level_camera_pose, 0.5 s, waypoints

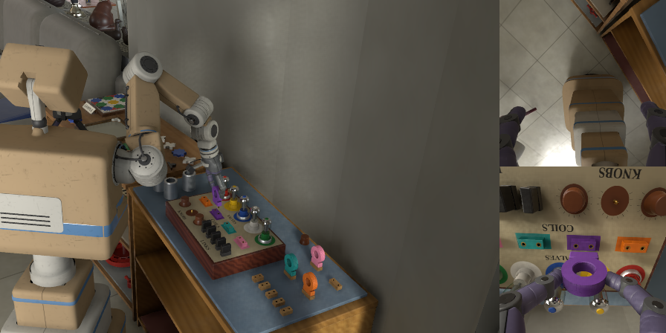R -51 911 1581, 20 97 11, -48 -1 88, 42, tips 0 -28 146, 0 30 146. L -561 824 1692, 0 100 0, 100 0 -5, 126, tips 0 75 146, 0 -74 147. Base. Camera 1079, 3 46 89, 100 -6 0
R487728645520597511452499588042t500500500i500500500 L360706673500600500600500495126t500500500i500500500 B500500500

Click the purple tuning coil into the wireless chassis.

R487730645520597512452499588027t500531487i500455479
